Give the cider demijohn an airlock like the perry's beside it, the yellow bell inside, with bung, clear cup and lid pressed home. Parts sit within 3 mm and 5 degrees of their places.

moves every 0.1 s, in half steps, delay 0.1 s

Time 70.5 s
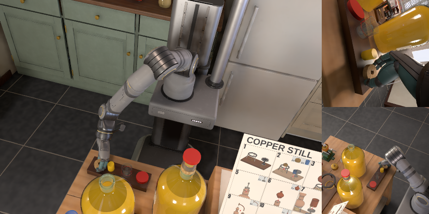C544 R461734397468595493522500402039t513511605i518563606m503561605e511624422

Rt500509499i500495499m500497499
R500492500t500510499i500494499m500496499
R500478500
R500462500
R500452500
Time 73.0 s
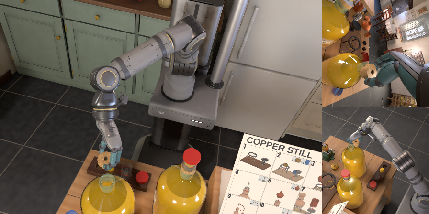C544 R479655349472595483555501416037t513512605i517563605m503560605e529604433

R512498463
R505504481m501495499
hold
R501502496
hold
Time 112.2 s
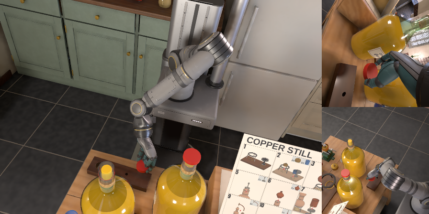C544 R504705384475595481560500420029t513510604i513567606m505537554e551607432

R479360468t501512499m500501498
R474362462
R470364457500504500500
R467366450e503490523
R466370446500504500500e502500502
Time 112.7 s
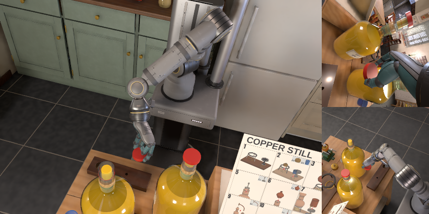C544 R499678376475595482558500418030t513510604i513567606m505538553e551598445

R464374442e497508483
R461378435500504500500e486514470
R456382429e474520456
R451388422500504500500e462528444
R447400413e446538433
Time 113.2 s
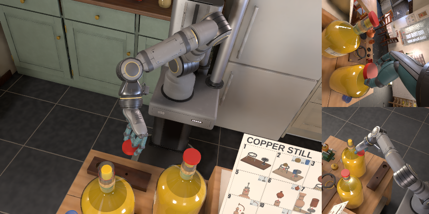C544 R492653363474595483556500417030t513510604i513567606m505538553e548601438

R442416406e428548426
R444450406
R449484413
R463512436498500500500
R476524460
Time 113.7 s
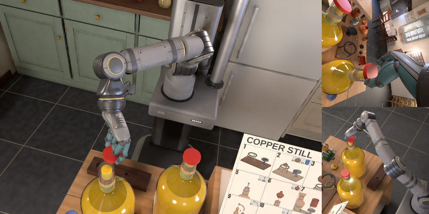C544 R481644346474595484555501417030t513510605i513567606m505538553e534611425

R487520480
R493512491
R497506495
hold
hold
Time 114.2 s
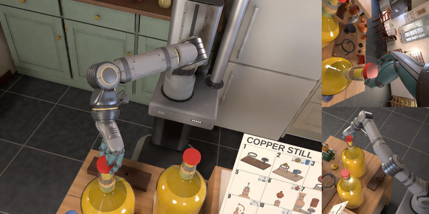C544 R480647343474595483555500417030t513510605i513567606m505538553e532613423

hold
R498504502502500502500
R495510503504500503500
R495516503505500505500
R498518502
R500518502
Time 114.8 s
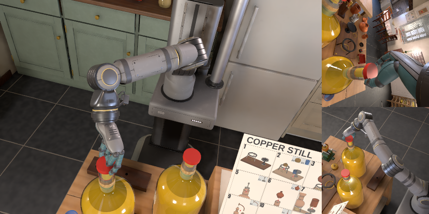C544 R479649343473595484555502417030t513510605i513567606m505538553e533613423

R500518500
R500518500
R500518500
hold
R500508500
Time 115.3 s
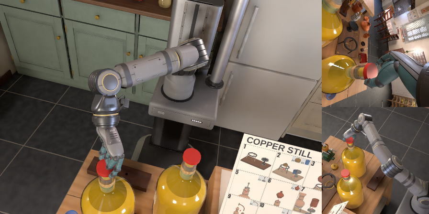C544 R479652343472595485555503417030t513510605i513567606m505538553e534614423

hold
hold
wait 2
R498500500t500506500i500494500
Rt501500500i501500500
Rt500499500i500501500
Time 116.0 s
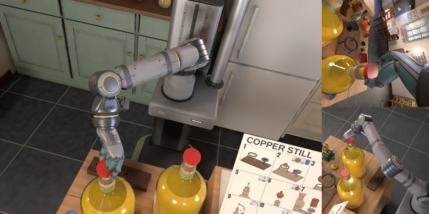C544 R479653343472595485555503417030t513510605i512567606m505538553e534614423

Rt500499500i500502500
Rt500498500i500502500
R500498502t500497500i500503500
Rt500495500i500505500m500499504
Rt500497500m500500505
